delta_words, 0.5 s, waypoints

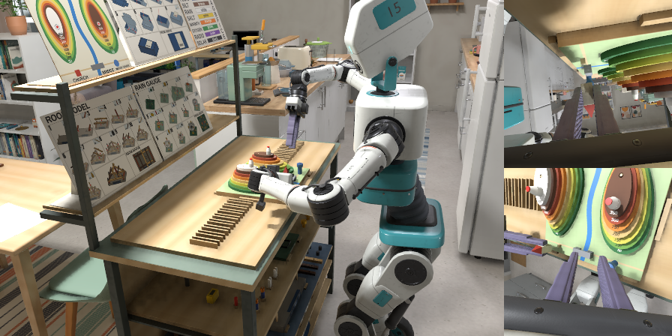R 125 559 1602, -18 86 -47, 32 50 80, 33. L 90 620 1429, 35 35 87, -93 0 37, 17. Base. Camera 1574, -1 38 93, 100 4 0

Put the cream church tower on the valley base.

R right 0 L right 1 down 20 away 1 tipnear 1 ccw 1 tipleft 1 close 17 B500500500
